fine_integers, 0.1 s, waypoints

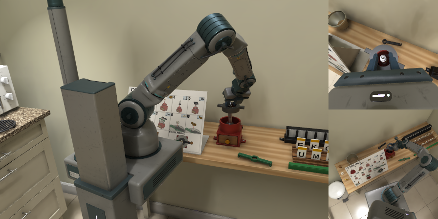R 542 -196 201, 49 41 -77, 64 -77 0, 31. Base. Camera -681 -590 727, 78 49 -39, 51 -86 -6
54168,-19643,20141,-25890,-9374,-9282,3096,0,0,0

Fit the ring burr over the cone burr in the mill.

54107,-19564,17346,-25881,-9656,-9078,3487,-4,0,1
